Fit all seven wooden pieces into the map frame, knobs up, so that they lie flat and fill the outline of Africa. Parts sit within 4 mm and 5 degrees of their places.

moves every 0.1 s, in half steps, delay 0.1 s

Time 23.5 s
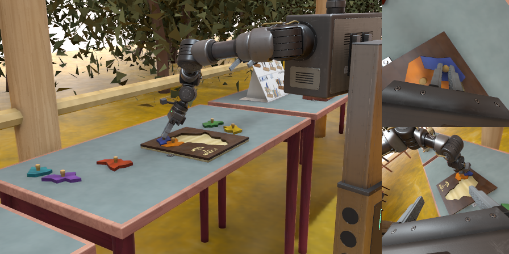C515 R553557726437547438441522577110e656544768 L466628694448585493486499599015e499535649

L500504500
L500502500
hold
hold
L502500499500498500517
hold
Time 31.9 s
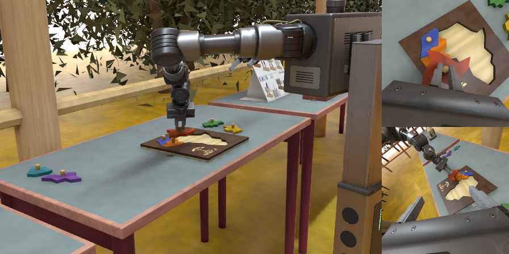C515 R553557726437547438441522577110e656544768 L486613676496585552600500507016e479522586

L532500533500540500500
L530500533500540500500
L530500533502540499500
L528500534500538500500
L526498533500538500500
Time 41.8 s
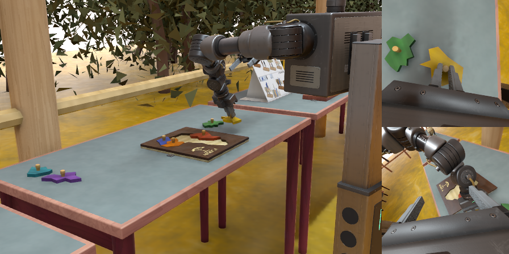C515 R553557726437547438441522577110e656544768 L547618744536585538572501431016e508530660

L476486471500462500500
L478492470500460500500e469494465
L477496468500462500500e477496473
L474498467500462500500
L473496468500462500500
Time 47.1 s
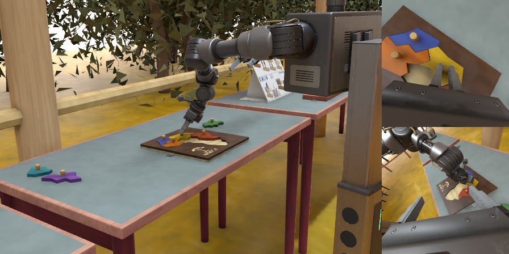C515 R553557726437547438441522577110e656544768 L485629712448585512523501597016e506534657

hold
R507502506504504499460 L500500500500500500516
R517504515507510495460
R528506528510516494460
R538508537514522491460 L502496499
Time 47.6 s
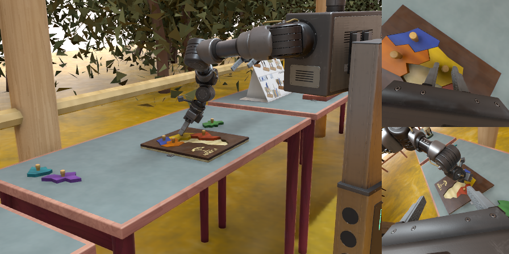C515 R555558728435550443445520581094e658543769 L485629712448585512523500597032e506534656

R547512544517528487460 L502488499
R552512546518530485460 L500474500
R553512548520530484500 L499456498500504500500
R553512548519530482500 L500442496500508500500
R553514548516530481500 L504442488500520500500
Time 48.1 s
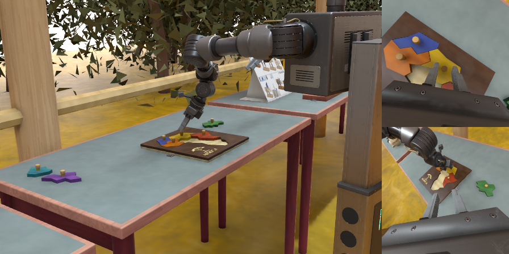C515 R567561739431565468468512594032e670538771 L485622712448585513525500597032e504531656

R553512548514532480500e535452508 L508452482500530500500
R555512549513532478500e531434507 L509462473500536500500
R557512549513530478500e530428506 L512470465500538500500
R553508544511528479500e522436502 L514470463500538500500
R549510539507526480500e514444497 L515474462499536498500
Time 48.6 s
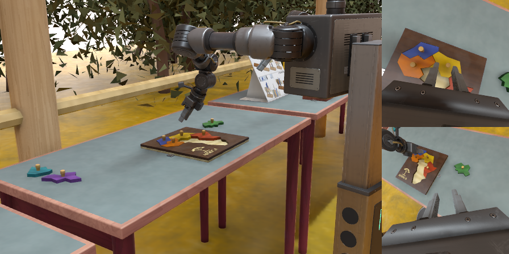C515 R581564752439579495496504600032e679525772 L488612706453584527551501586032e495521644

R537506529505520485500e510456498 L513474467499534498500
R526508522504514488500e502474499 L512480470499530498500
R513504512e502484499 L510484477500524500500
Re500494500 L507488484500516500500
L503494492500508500500
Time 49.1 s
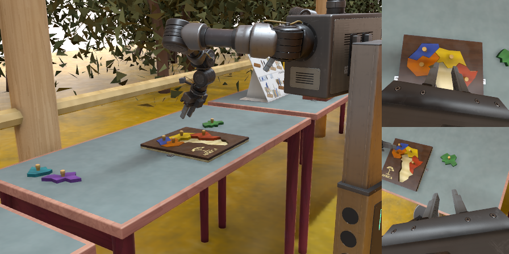C515 R588566758447585505510500600032e681516772 L491606698462585538571501570032e487515629

hold
hold
hold
hold
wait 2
B500500504
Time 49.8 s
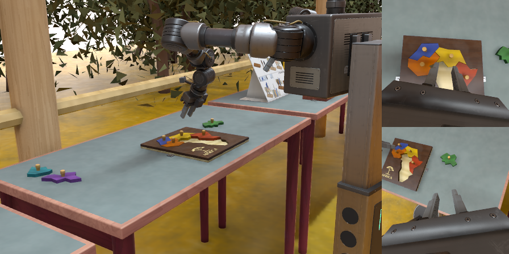C515 R588566758447585505510500600032e681516772 L491606698463585538572500569032e486515627

B500500511
B500500520
L497500497 B500500528
R495498498 B500500536
B500500543
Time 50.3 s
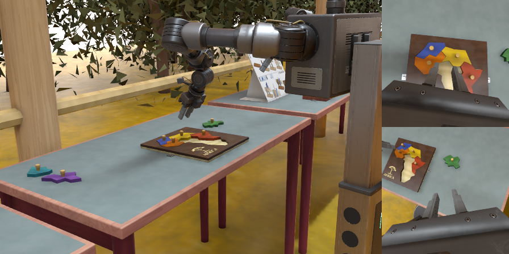C515 R582566755447585502505500600032e674516774 L488606691461585536569501572032e486515620

L499500498 B500500551
R499500498 B500500557
L500500498 B500500563
L499500496 B500500569
B500500575
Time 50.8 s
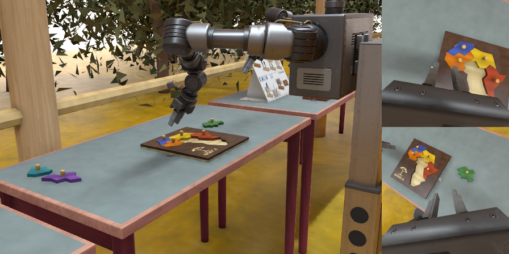C515 R557566743447585493486500599032e645516779 L477606662455585529555501584032e489515593

B500500579
B500500581
R500500498 B500500584
B500500587
B500500588
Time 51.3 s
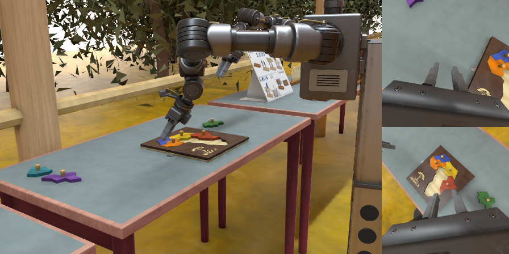C515 R526566717452585478459500591032e600516775 L472606616449585515529500596032e503515553

R500498498 B500500588
B500500589
B500500588
B500500585
B500500582
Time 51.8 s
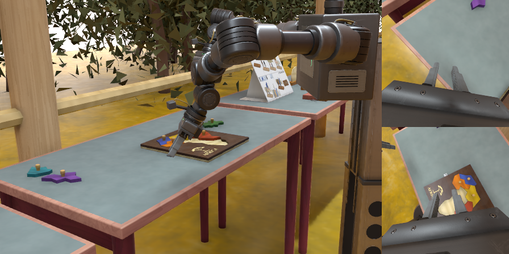C515 R502566678461585464433500574032e554516757 L482606566447585498498500600032e531515515

B500500578
B500500574
B500500569
B500500565
B500500559
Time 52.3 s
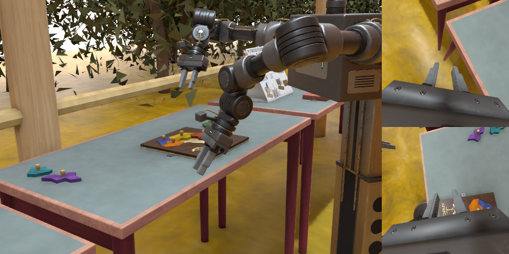C515 R492566640472585455415500553032e520516730 L503606527449585484471500596032e564515491

R501500501 B500500550
R501500504 L500498503 B500500543
B500500536
B500500529
R500500503 B500500521
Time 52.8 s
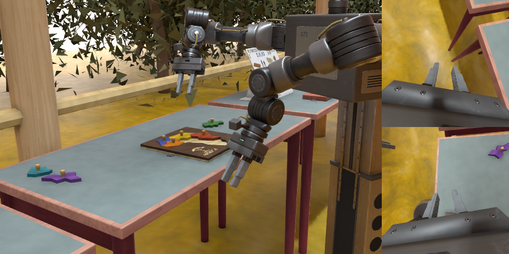C515 R491566615480585451407500537032e503516708 L522606505453585475454500589032e588515481

L498500501 B500500513
R500500503 L497500502 B501500505
B509500501
B521500499
B535500499
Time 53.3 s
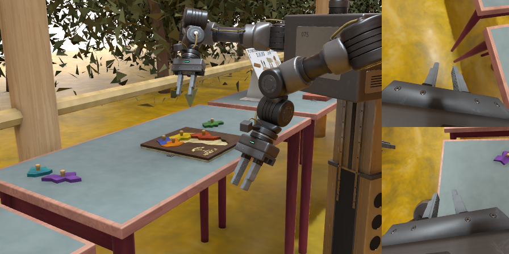C515 R491565609482585450406500533032e498516702 L526605500454585473450500587032e593515478

B546500499
B556500500
B562500500
B565500500
B563500500
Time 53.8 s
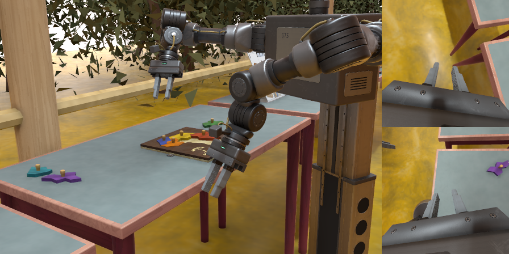C515 R469566597482585450406500533032e477516691 L504606489454585473450500587032e571515467

B559500500
B553500500
B544500500
B532500501
B519500500
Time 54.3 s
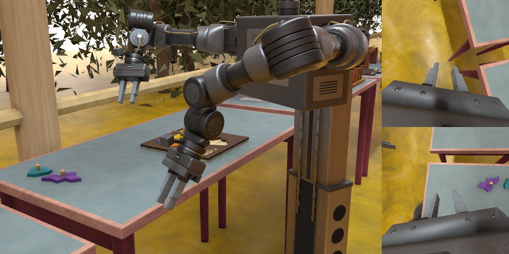C515 R442566584483585450406500533032e452516678 L478606475454585473450500587032e546515454

B506500499
B500500495
B498500488
B499500480
R496502501 B500500473
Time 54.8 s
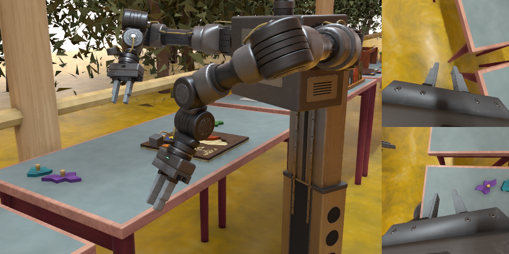C515 R440565584482585450406500534032e449516678 L473605475453585474452500587032e540515453

B501500467
R497502502 L497502502 B500500460
R501498504 L501498504 B500500454
B500500447
B500500442
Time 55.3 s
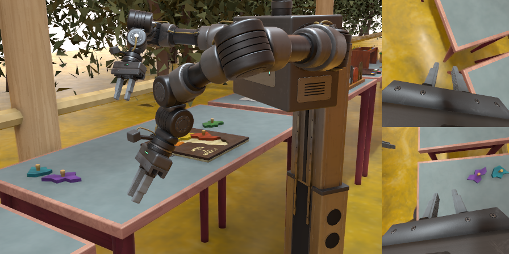C515 R439566602476585453411500546032e460516694 L458606490451585480463500593032e522515459

L499500501 B500500437
R499502501500502500500 B500500432
L499500502 B500500428
B500500423
B500500420
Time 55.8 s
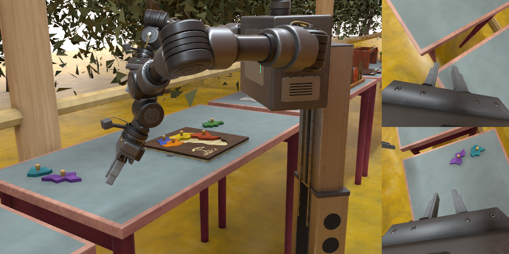C515 R444566635465585460424500565032e486516719 L438606521448585492485500599032e493515477

B500500416
B500500415
L500500500 B500500414
L500500500 B500500411
L502500501500502500500 B500500410
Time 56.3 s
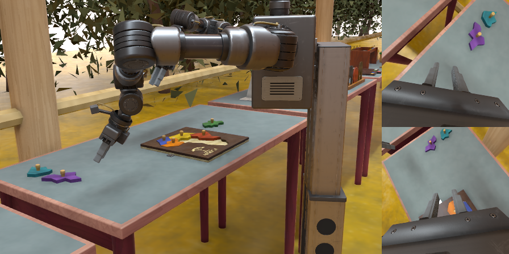C515 R462566674455585472447500585032e527516742 L422606567447585507515500599032e462515508

L502498500 B500500409
B500500409
B500500410
B500500412
B500500415
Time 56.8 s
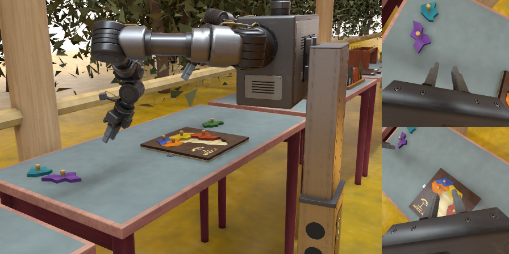C515 R493566708448585488477500597032e576516752 L422606619453585524546500589032e441515551

B500500417
B500500420
B500500423
B500500428
B500500433
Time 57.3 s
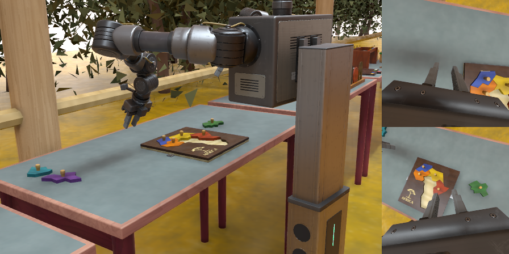C515 R530566729447585503506500600032e623516747 L436606665462585537570501572032e434515594

B500500437
L498500496 B500500442
B500500448
B500500453
R497500499 B500500461
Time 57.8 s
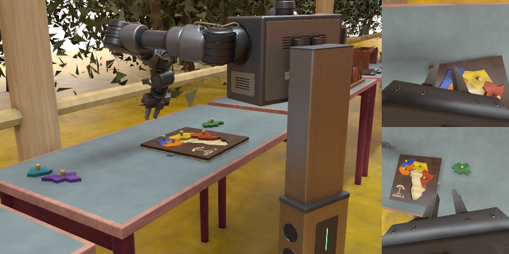C515 R561566737449585515528500596032e655516734 L455606695471585544584501555032e437515626

L499500498 B500500467
B500500474
B500500480
R499498498 L499500498500498500500 B500500487
R497498500500498500500 L498500497
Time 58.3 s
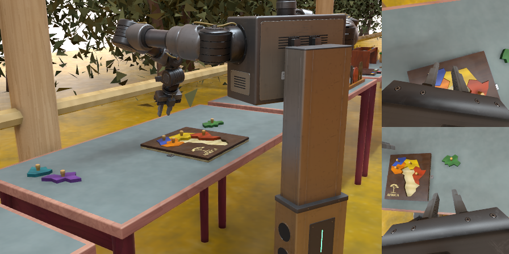C515 R577566738451585520538500592032e670516725 L467606709476585547589501545032e442515642

hold
hold
R499500498
hold
hold
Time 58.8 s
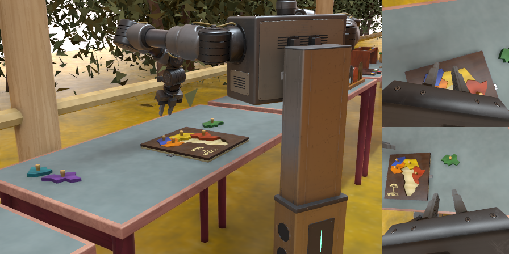C515 R578565738451585520538500592032e671516725 L467606709476585547589501545032e442515644

hold
L487502493
L468504485
L442508474
L423512466
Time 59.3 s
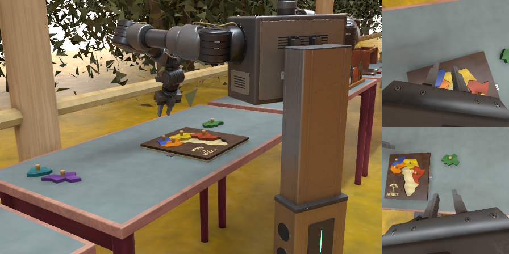C515 R578566739451585520538500592032e671516725 L465606708476585547589501545032e440515641

L408514457
L402514452e451508409
L399514449e455506410
L401514451
L401514448
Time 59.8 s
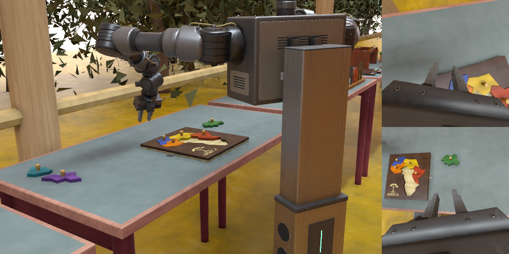C515 R578566738451585520538500592032e671516725 L442610698476585547589501545032e428518621

L401514448
L402512447
L403512444
L403512441497502500500
L406512439496504498500
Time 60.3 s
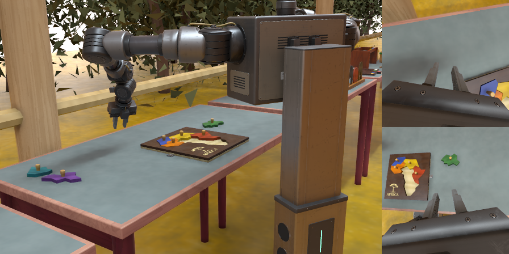C515 R578566738451585520538500592032e671516725 L417613684476585547590500545032e422521599

L408512437496504498500
L410512433495504497500
L411510432495504497500
L415508430493504498500
L416508426493506498500
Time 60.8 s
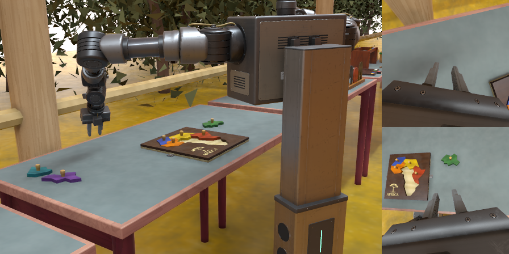C515 R578566738451585520538500592032e671516725 L394616668480587544591500541032e421523585

L421506422493506498500
L426504416493504498500
L431502412494504499500
L436502408496504498500
L438502404495506497500
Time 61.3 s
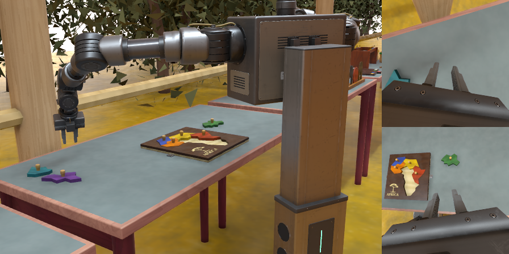C515 R578566738451585520538500592032e671516725 L374618648484590540593500537032e421524578

L440502404493506498500
L440504407493504498500
L445510414494502499500
L450518427494502499500
L467528447497502500500
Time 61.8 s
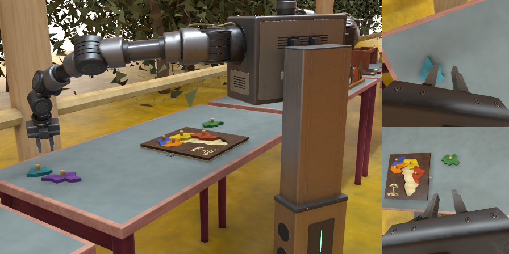C515 R578565738451585520538500592032e671516725 L359619624487592537594500533032e421526575

L482530474
L494522489
hold
hold
hold
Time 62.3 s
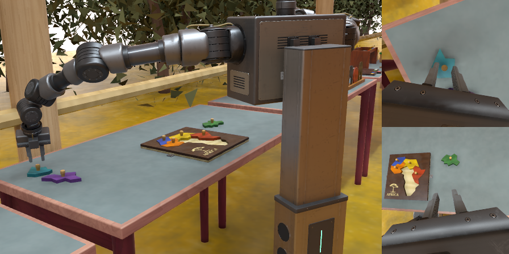C515 R578566738451585520538500592032e671516725 L354624616488593536595500532032e422532579

hold
hold
L498500501
hold
hold
hold
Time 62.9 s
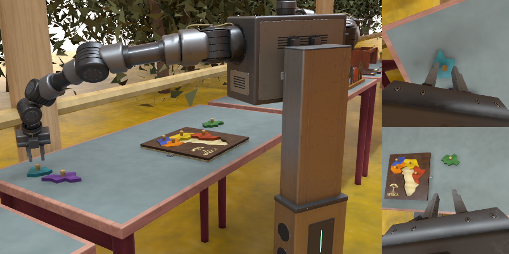C515 R578566738451585520538500592032e671516725 L354624617488593536595500532032e422532579

L501514502
L500528500
L500538500
L499532498
L500520500
hold
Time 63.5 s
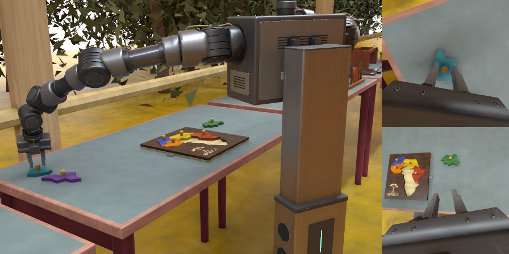C515 R578566738451585520538500592032e671516725 L354630617488593536595500532032e422537581

L502500499
L502498499498500501468
L500500500
hold
hold
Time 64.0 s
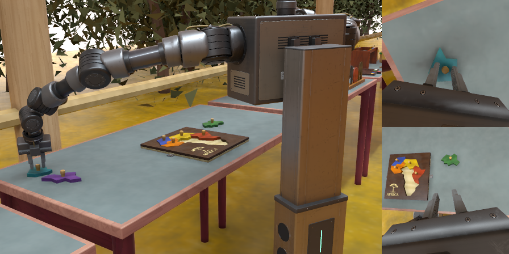C515 R578565738451585520538500592032e671516725 L354631617488593535595501532022e422537582

hold
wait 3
L500486500
L501468502
L506440508
L516426518
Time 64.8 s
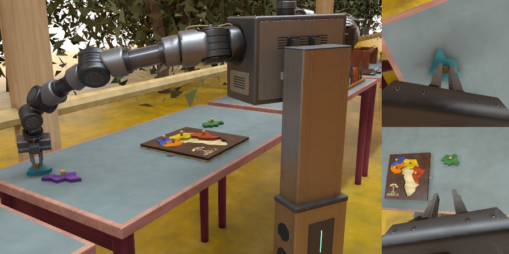C515 R578566738451585520538500592032e671516725 L354629617488593535595501532015e422535581

L540426538502496499500
L561442559500492497500
L575464576499486498500
L577484579499482498500
L584496581500478500500
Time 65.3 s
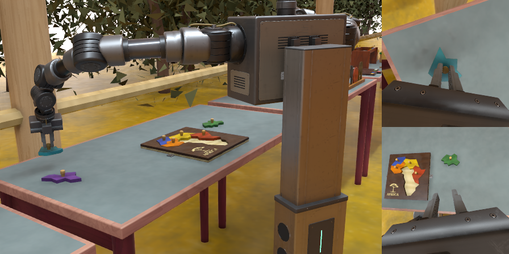C515 R578565738451585520538500592032e671516725 L364614628486593534593500537015e422523571

L584500579500476500500
L588498576500476500500
L590498572502476499500
L594498568502476499500
L596500567499476498500
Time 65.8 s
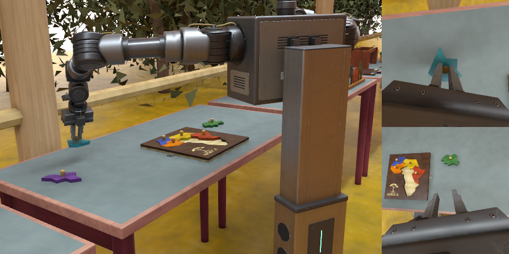C515 R578565738451585520538500592032e671516725 L386613648479593531583500556015e421522574

L595500563500478500500
L598500560500478500500
L602500555502476499500
L602498552500476497500
L604498545499476498500e512492600
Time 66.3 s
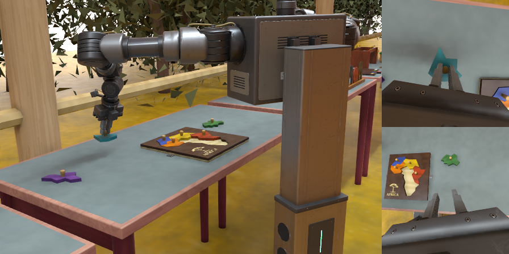C515 R578566738451585520538500592032e671516725 L411613663473593526570500572015e421523590

L606498544499476498500e519490609
L610498541500476500500
L611500535500476500500
L612500529500476500500e551476630
L612500526499474498500e570460641
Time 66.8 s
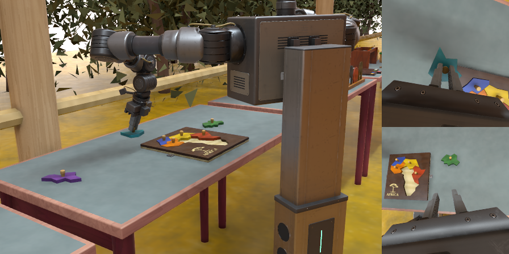C515 R578566738451585520538500592032e671516725 L438613674469593520554500584015e427522617

L613496521499474498500e584452637
L616498516499474498500e595464628
L615498511500476500500e605464618
L616498508500476500500e616466610
L616498506500476500500e622472597
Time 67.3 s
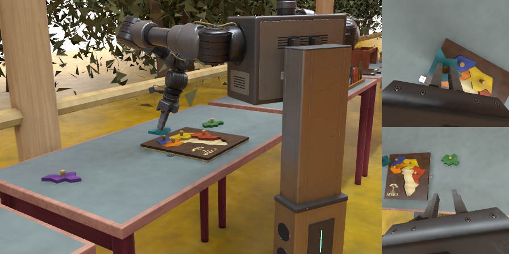C515 R578566739451585520538500592032e671516725 L467613679465593513535500594015e448512650

L616498506499474498500e616486580
L616500506499474498500e627484571
L616500506499476498500e625488559
L615498507500478500500e615494547
L617500507500480500500e616498538
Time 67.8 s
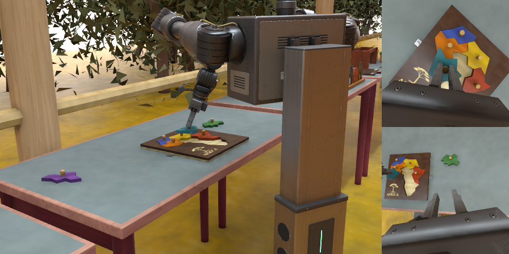C515 R578565738451585520538500592032e671516725 L497612681463593505514500599015e479506670

L616508508500486500500e616502531
L607518507500490500500e607514523
L582536504
L551548503e544556511
L521546501e515556506
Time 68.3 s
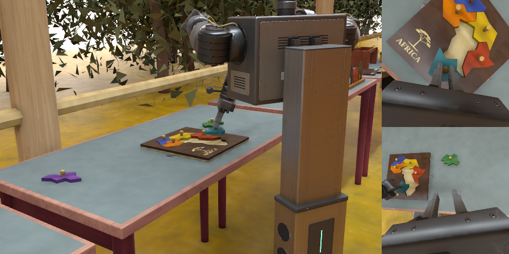C515 R578566738451585520538500592032e671516725 L524616683463593500502501600015e507510678

L506534501e502538503
L500520500e501516502
hold
hold
hold
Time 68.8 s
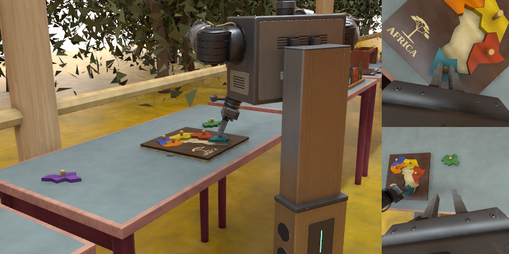C515 R578566738451585520538500592032e671516725 L527624683463593500502501600015e509518679

hold
hold
hold
hold
hold
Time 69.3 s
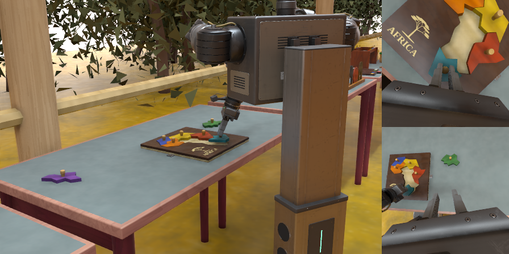C515 R578566738451585520538500592032e671516725 L527624683463593500502500600015e509518679

hold
hold
L498502501
L498504501500498500500
L500508500
L500510500
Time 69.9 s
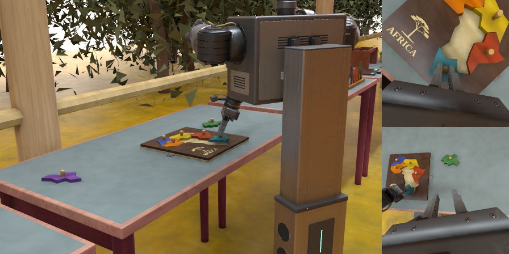C515 R578566738451585520538500592032e671516725 L527624683463593500502501600015e509518679

L500510500
L499510498
L499512498
L500512500
L500510500
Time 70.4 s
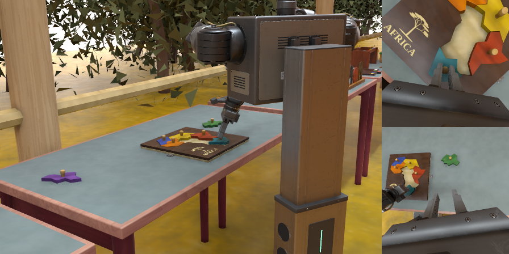C515 R578566738451585520538500592032e671516725 L527627683463593500501501600015e509521679

L500508500
L500506500
L500506500
hold
hold
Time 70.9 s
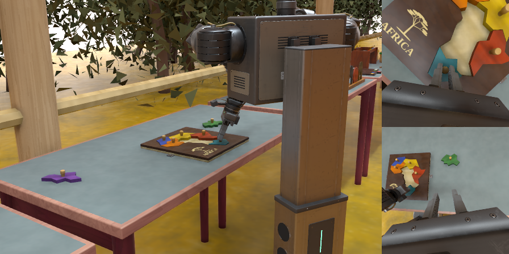C515 R578566738451585520538500592032e671516725 L527629683463593500501500600015e510523679

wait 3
L500500497
hold
hold
R498500501 L499500498500500500517
R489504509e492496503
R476512518e485490507
R456520535e463494514
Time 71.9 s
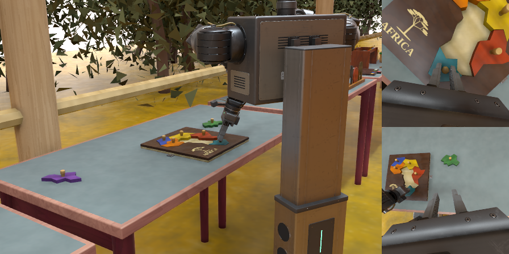C515 R577566740451585520538500592032e670516725 L527629683463593500501500600028e510523679

R440528550500502500500 L500498500
R428536561 L500488500
R425540566501504502500 L496474501
R421544567 L484454505
R419544566501504502500 L466442509
